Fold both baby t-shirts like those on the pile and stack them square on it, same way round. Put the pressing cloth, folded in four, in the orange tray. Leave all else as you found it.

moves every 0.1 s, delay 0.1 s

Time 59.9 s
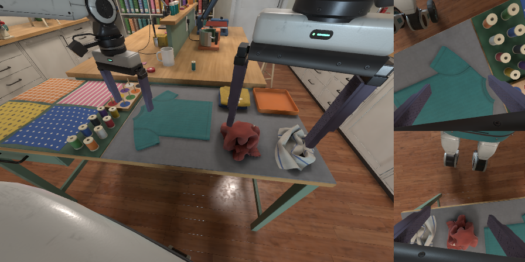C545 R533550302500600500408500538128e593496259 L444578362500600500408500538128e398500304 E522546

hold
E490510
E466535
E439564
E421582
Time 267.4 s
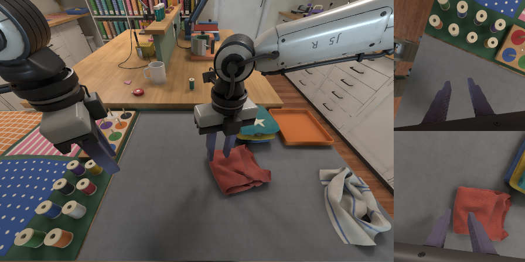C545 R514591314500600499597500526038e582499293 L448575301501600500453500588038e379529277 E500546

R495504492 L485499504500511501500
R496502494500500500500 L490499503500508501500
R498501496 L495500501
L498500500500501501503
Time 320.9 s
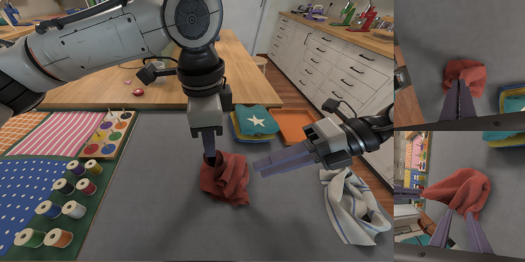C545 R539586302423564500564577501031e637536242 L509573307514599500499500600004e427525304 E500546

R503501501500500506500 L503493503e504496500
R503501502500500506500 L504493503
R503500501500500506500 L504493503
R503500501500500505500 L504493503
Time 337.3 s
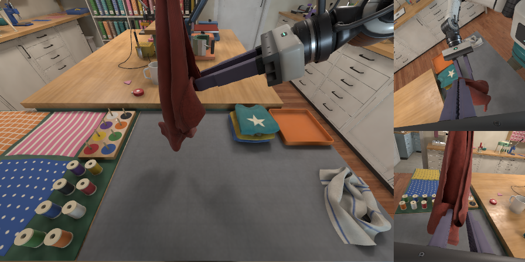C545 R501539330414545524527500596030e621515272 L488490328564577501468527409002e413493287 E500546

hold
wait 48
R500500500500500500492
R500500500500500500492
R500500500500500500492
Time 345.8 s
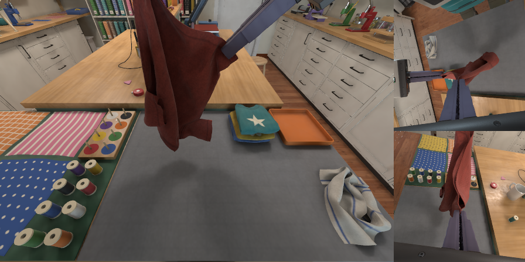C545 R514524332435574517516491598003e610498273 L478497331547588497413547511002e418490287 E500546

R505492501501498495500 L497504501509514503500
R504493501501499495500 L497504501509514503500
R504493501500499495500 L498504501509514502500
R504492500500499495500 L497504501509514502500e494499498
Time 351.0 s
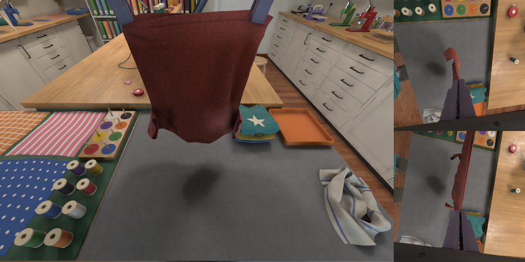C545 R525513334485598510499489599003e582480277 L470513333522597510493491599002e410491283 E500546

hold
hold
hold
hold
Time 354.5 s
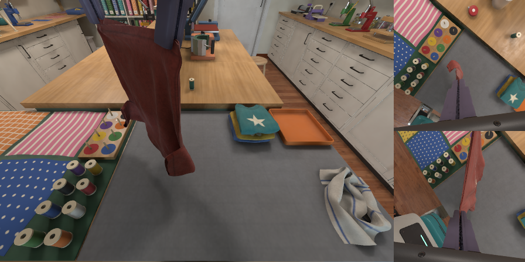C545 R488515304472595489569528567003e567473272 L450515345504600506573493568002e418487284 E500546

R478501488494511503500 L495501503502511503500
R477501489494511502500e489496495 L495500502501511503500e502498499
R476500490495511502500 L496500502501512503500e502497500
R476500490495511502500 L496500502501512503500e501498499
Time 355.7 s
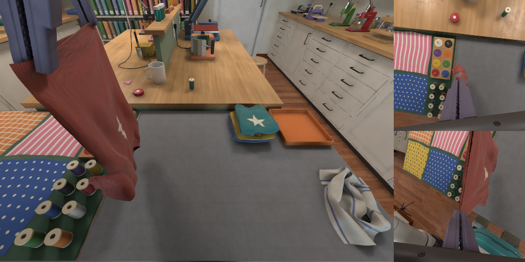C545 R456516291457589486587546517003e551471268 L445516346494599510598504521002e417485281 E500546

R479500495496509502500 L498500497501510502500
R482500496496508502500 L498501498501509502500
R484500497496507502500 L498500498501507502500
R488500498497505502500 L499500498501506502500
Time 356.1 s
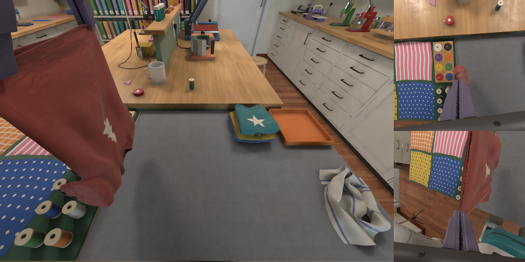C545 R448516289453587486588548503003e546471267 L444516345492599513599507507002e414485280 E500546

R491500498498504501500 L499500499500505501500
R495500498 L500500499
R498500499
R500500500
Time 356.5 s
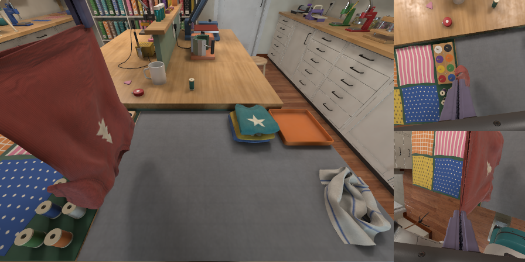C545 R444516289451586487587549497003e545471267 L444516344491599513600509502002e413485280 E500546

hold
hold
hold
hold
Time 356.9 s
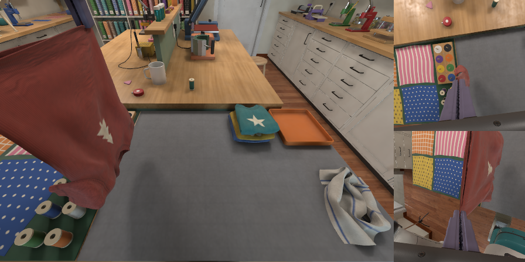C545 R444516289451586486587549497003e545471267 L444516344491599513600509502002e413485280 E500546

hold
hold
hold
hold
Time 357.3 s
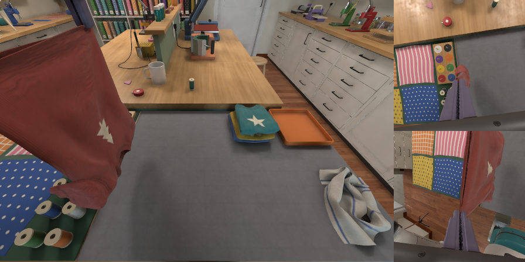C545 R444516289451586486587549497003e545471267 L444516344491599513600509502002e413485280 E500546

hold
hold
hold
hold
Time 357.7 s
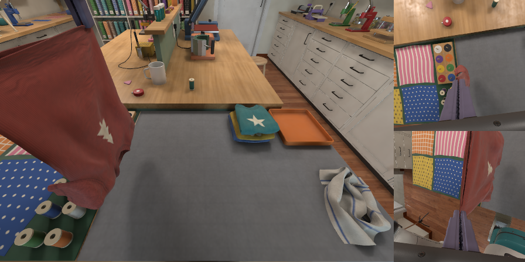C545 R444516289451586486587549497003e545471267 L444516344491599513600509502002e413485280 E500546

hold
hold
hold
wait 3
R497504500 L498504501
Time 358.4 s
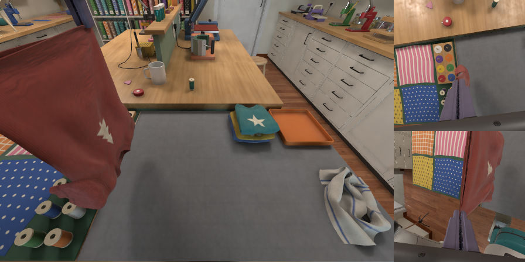C545 R444516289451586486587549497003e545471267 L444516344491599513600509502002e413485280 E500546

R495509499 L495509501
R495513499499500501500 L494513501
R496514499 L495514501501500500500e489503496
R498516500e500500499 L498516501
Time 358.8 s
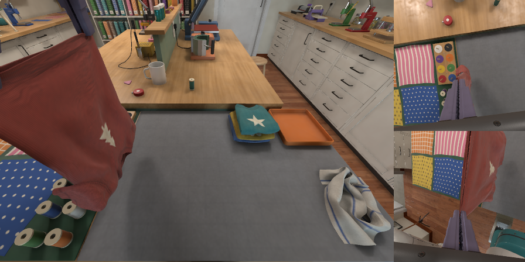C545 R442521288450585486586550497003e544472268 L442521345491599513600509502002e409487279 E500546

R500518499e503499499 L501518500
R506519499501500501500 L507520500501500500500
R514520500501501502500 L513521501
R519520500 L519520501502501501500
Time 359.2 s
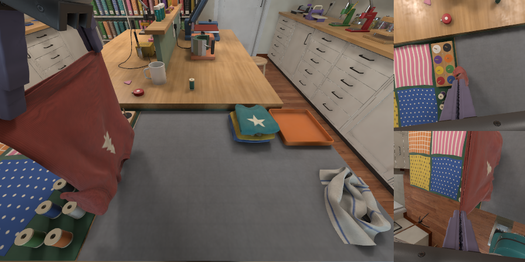C545 R445530288449585487586552497003e549471268 L444530345491599515600509502002e406489280 E500546

R520520500500500501500 L521519500
R520520500500500501500 L520519500
R521519500500500501500 L520519501501500500500e507502505
R521519500500500501500 L521519500e508500505
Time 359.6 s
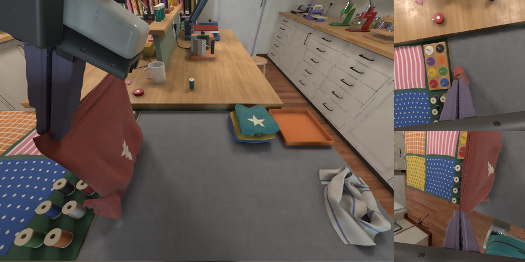C545 R454538289447584488585553497003e559471269 L453538345490598516599510502002e409490282 E500546

R521518499 L521518500
R521518500500500500500 L521518501501500500500
R521519500501500500500 L521519501
R520519500501500501500 L520519500
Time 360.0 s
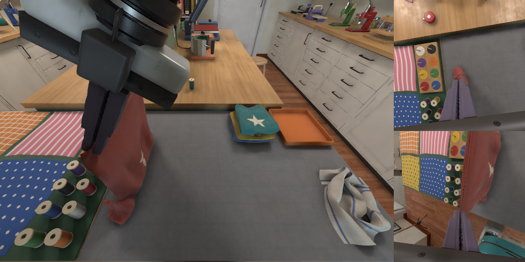C545 R463547289446583488584554498003e568472270 L462547345489598517599511502002e413492286 E500546

R520519500 L520519500501500500500
R520520500 L520519501e513502506
R520520500500500500500 L520519501
R520519499500500501500 L520519501501500500500
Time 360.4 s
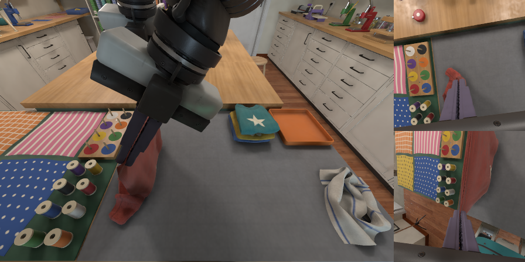C545 R472555289445583489583555498003e575474271 L471555345489598518599511502002e418493289 E500546

R520519500 L520519500
R520520500 L519519500
R519520500500500500500 L519520501501501500500
R519520500 L520520501
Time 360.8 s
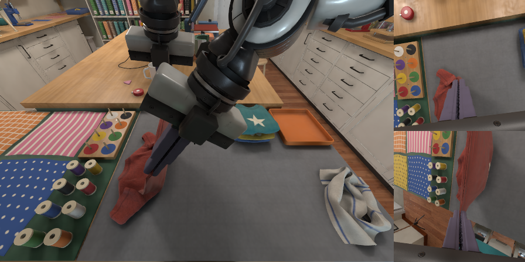C545 R481564289444582489583556498003e583477273 L480564345489598519599511502002e424496293 E500546

R519520500500501501500 L519520501501500501500e517504506
R519520500 L519520501e518504506
R519521500501500500500 L519520500e516507507
R519521500 L519521500e515509507
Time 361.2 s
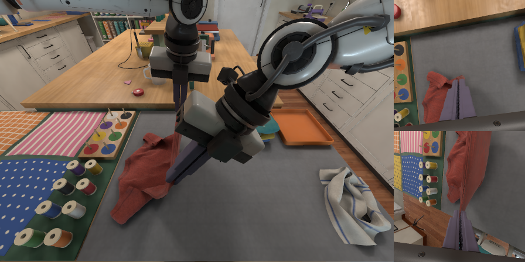C545 R489573289443581490582557498003e589481274 L488573345488597519599512502002e431499296 E500546

R519520500500500500500 L519521501501500500500e516509506
R519520500500500501500 L519520501e517509505
R519520500 L519520500501500500500e517509505
R519521500 L519520500501501500500e518510505
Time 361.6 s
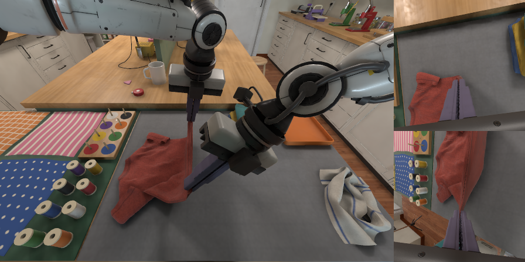C545 R497582289442581490581558498003e595485275 L497582345487597520599512503002e439503298 E500546

R519521499500500500500 L519520501e517510504
R519520500 L519520501501500500500
R520520500501501501500 L519520501502500500500
R520520500 L519520500
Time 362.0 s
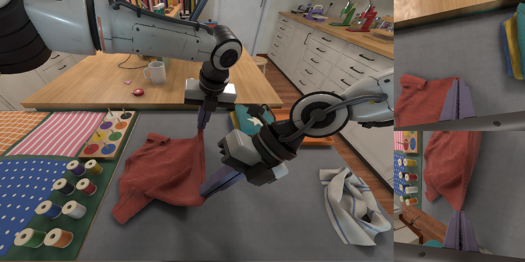C545 R506591289441580491581559498003e601490275 L505591346487597521599513503002e448508300 E500546

R520520500e520520500 L520519501
R519519500500500501500e527529498 L520518501501500500500
R520518500e530531494 L519518500501500501500
R519515500e527529492 L518515500
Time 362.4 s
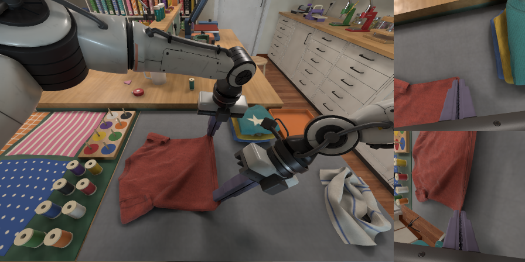C545 R514599289439579492579561498003e612502274 L514599346486597522599513503002e457514301 E500546

R517512500501500500500e522525490 L517512501502501500500
R515511500501500501500e519521488 L515511501
R513509499e516518489 L513509500501500500500
R510507500e513514491 L510507500
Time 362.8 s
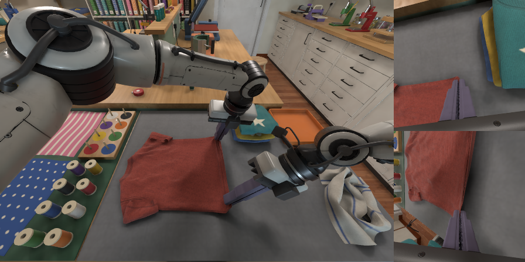C545 R521604289438578492579562498003e622512269 L521604346486596524599514503002e464519300 E500546

R508505500500500500500 L508505500501500500500
R505503500 L505503501
hold
hold
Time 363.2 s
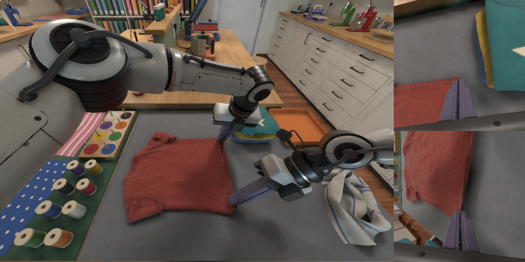C545 R524606289438578493579562498003e624514267 L523605346486596524599514503002e466520300 E500546

hold
R500499499500500501510 L500499500500500500510
R501498500500500501515e504506496 L500499500500500501515
R501498500500500500500e505508496
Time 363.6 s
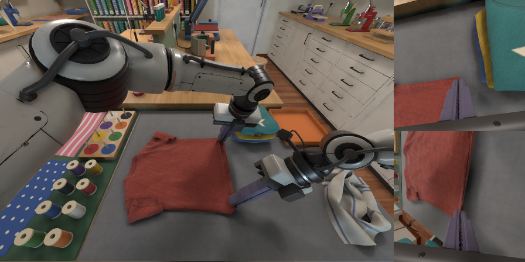C545 R524605289438578493578562498013e625515266 L523605346486596524599514503008e467520300 E500546

R501498500500500500513e505507496 L500500500500500500518
R501498500e504506496
R502498500e503506496
Re502504497
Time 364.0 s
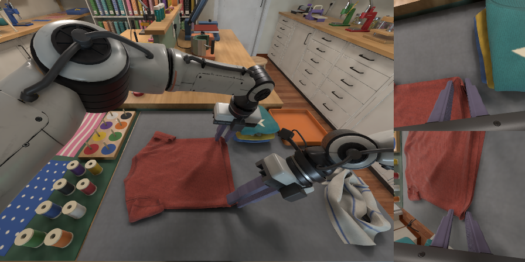C545 R524605289438578492578562498026e627518264 L523605346486596524599514503026e467520300 E500546

hold
hold
hold
R505500500500500497500 L505499500500501498500
R511500500501500495500e503501494 L509499500500501495500
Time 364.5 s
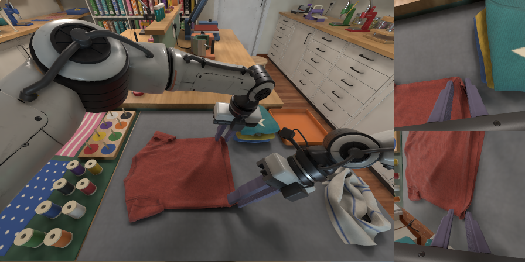C545 R525604289438578492579562498026e627518264 L523605346486596524599514503026e466520300 E500546

R515499500501500493500e506505491 L510498500500501493500
R517497501500500492500e505503492 L509494500500501493500
R514493502501498490500e500498499 L506483500499500494500
R510488503502496489500e496494505 L501473500498498495500
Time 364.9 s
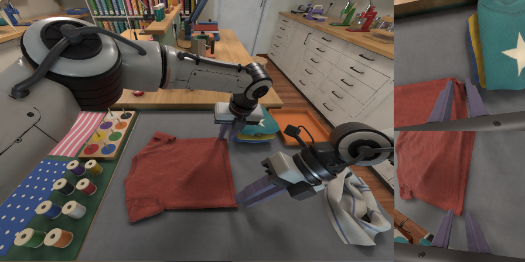C545 R531603289447585493585553499026e628519261 L527603346496597524600504501026e463518300 E500546

R507479504503493489500e494491508 L497471500497496496500
R505472506504492490500e492490509 L495474500497494497503
R505477507504490491500e491488510 L492482500497490498500
R504487507504489492503 L487490500497487498504
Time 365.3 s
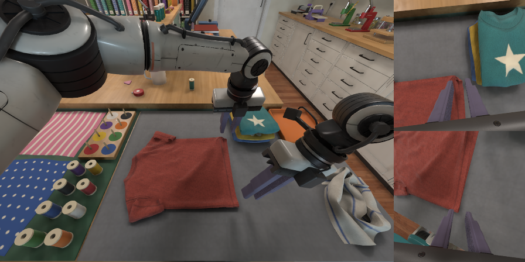C545 R534594291462592493592538511026e625515265 L526591346500598520600498509026e459514300 E500546

R503494508504488494500 L483494500498486498500
R503496509504487496504 L478495499498486498503
R503497510505487497500 L475495499498486498500e479490500
R503498512505487497500 L473495499497486498500e478489499
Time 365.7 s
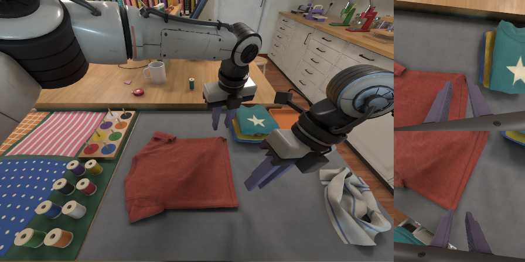C545 R536591295472596493591529530030e622511269 L518588346499599517595496530033e450510301 E500546

R502499512505487496500 L472496499497486498500
R502499513505487496503 L471497500498486498504
R502499513505487496500 L470498500498487498500
R502499514505487496500 L470498500497487499500
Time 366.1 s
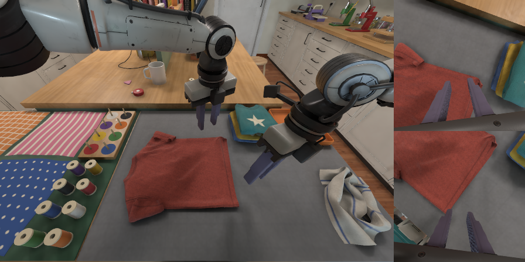C545 R537590301478598496584521550033e618509273 L505586345499599514587494550037e439507300 E500546

R501499515505487496500 L471499500497486499500
R502499515504487496503 L473499501497486498503e479495496
R501500515504487497500 L475500502498486498500
R501500515504487497500 L478500502498486499500
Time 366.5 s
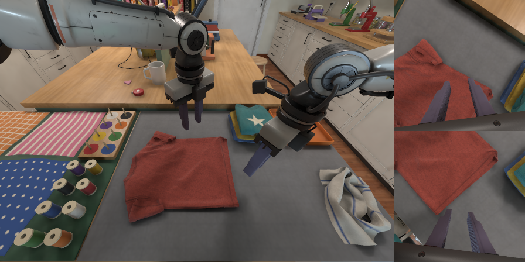C545 R538590307485599498573512567036e614508277 L493586346500600510574494567040e429506299 E500546

R500500515503486497500 L479501502498486499500
R498501516501486497500 L479501503498486500500
R496501517501486498500e486497512 L480501503498486500500
R495501517501486498500 L481502503498486500503
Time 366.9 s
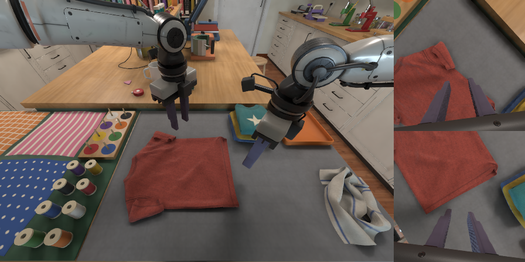C545 R537590314489599499557507582036e609508282 L483586347500600507558495581040e423506298 E500546

R494501518501486498500 L481502502499486500500
R492502520501486498500 L481503503499486500500
R491503521502486497500 L482504503498486499500e491499497
R490503521502486497500 L482505503498486499500
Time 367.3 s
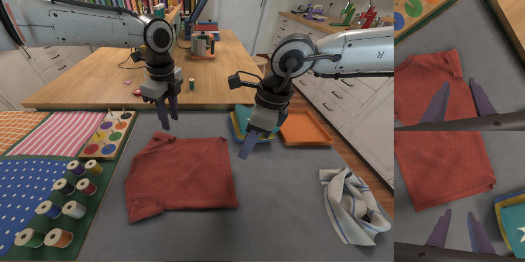C545 R534591322493600498539505592036e602508288 L475588348499600505539496592043e419506297 E500546

R489502522502486498500 L482504503499486500500
R488503522501486498500 L483505503499486500500
R488503521501487498500 L484506503498487500500
R488503520501488498500 L486506503498488499503
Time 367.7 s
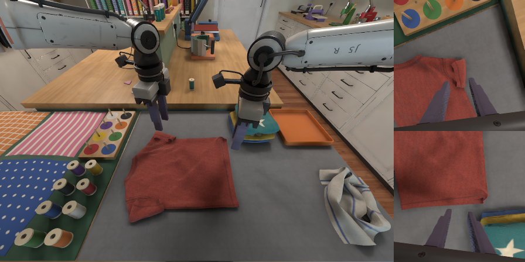C545 R529592332497600499518502598036e593511294 L467590349499600502518498598043e415508296 E500546

R490503518501490498500 L488505503499490499500
R492503515501491499500 L490504502499491500500
R493502513501493499500 L492503502499493500500
R495502510501495499500 L494502502500495500500
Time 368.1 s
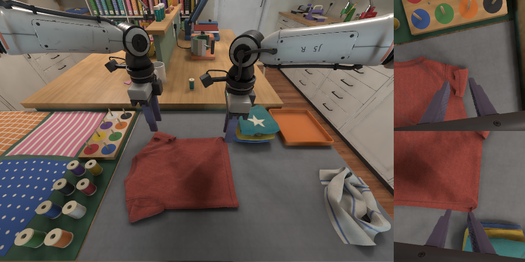C545 R525593339500600499503501600036e586513298 L462592350500600500503500600046e413509296 E500546

R497501505501497500500 L497502501500497500500
R499500502
hold
hold
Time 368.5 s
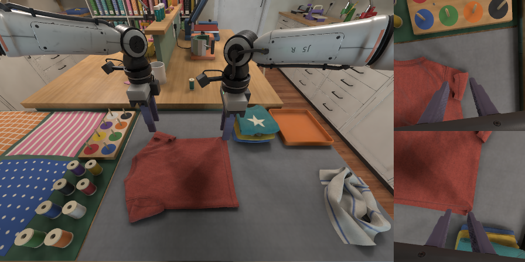C545 R524594341500600500499500600036e584513299 L461593351500600500499500600046e412509296 E500546

hold
hold
R499504503 L500504502500500500497
R498508507 L500509505500500500494e505503503
R497512509 L501513506e506505504
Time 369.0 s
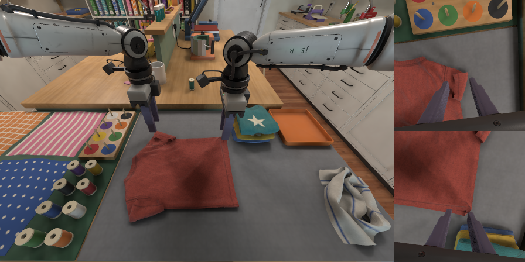C545 R523595343500600500499500600036e583514300 L461594352500600500499500600046e413510297 E500546

R497514509 L501514506500500500492e505506504
R498514508 L500515505
R498515506 L501516503
R499515505 L501516502
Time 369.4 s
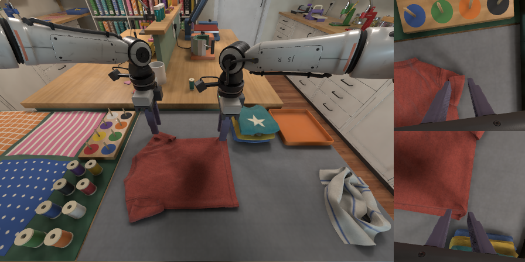C545 R522601346500600500499500600036e580518301 L462601354500600500499500600038e415513298 E500546

R500515504 L500515501
R500514502 L499514501
R500512500 L500512500
R500507500 L500507500
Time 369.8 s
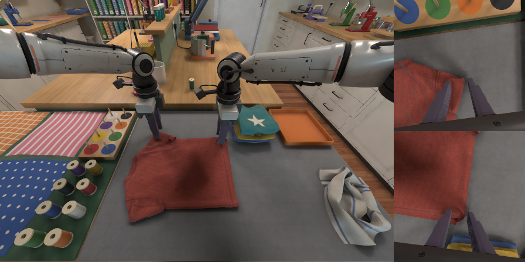C545 R522608347500600500499500600036e580521302 L462607354500600500499500600038e415517300 E500546

hold
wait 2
R500501500 L500500500
R500502500 L500501500
R500503500 L500502500
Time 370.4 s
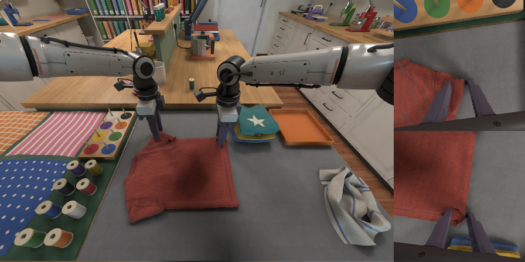C545 R522608347500600500499500600036e580522303 L462608354500600500499500600038e415517300 E500546

R500503500 L500502500
R500503500 L500502500
R500503500
R500503500 L500502500
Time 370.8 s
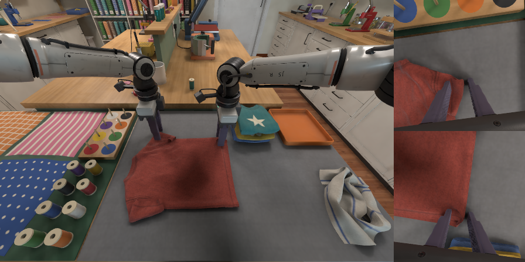C545 R522609347500600500499500600036e580522303 L462608354500600500499500600038e415518300 E500546

L500502500
R500504500 L500502500
L500503500
R500503500
L500503500
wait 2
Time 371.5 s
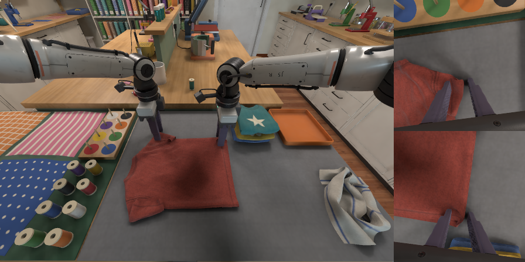C545 R522609347500600500499500600036e579522303 L462609354500600500499500600038e415518300 E500546

R500503500500500500496 L500504499500499500495
R500503499 L500504498
R500504498500500500491 L500503497500500500491
R500503497 L500504497
R500503498500500500494 L500504498501500500493
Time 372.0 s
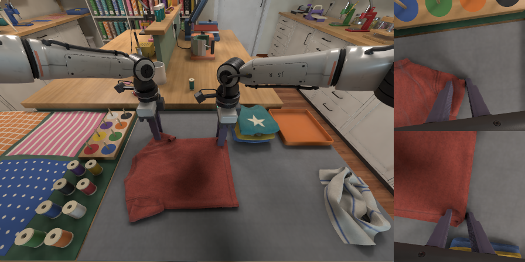C545 R522609347500600500499500600027e580522303 L462609354500600500499500600029e415518300 E500546

R500503497 L500503497
R500504498500500500496 L500504498500500500496
R500504497 L500504497
R500504497500500500495 L500504498500500500494
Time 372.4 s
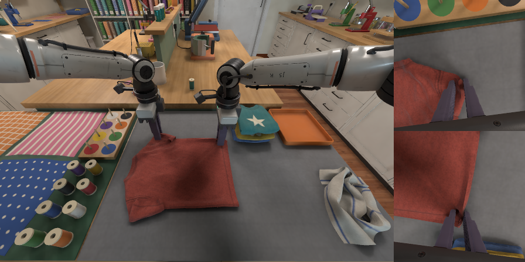C545 R522609346500600500499500600018e580522303 L462609352500600500499500600018e414517300 E500546

R500503497 L500505497
R501503497500500500494 L500505497500500500494
R501504495500500500494 L500504495500500500494
R501504495 L499504496
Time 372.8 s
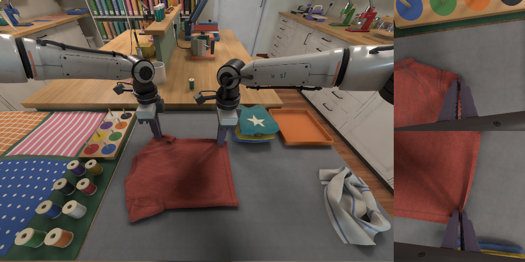C545 R522609345500600501499499600005e581522302 L462609351500600501499499600005e413516299 E500546

hold
hold
hold
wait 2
R500502498500500499500 L499501497
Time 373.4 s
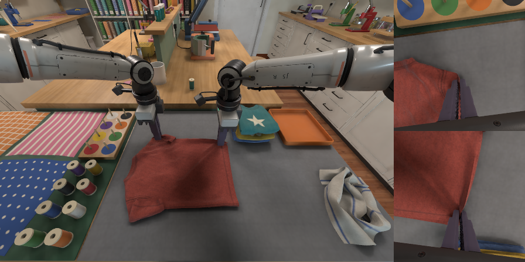C545 R522609344500600501499499600005e582521302 L462609351500600501499499600005e413516299 E500546

R500500497501500499500 L499498496501500501500
R500498496503499500500 L500494495502500500500
R501495496505499500495 L500490494503500500500
R501493496506500500500 L500487493504500500500
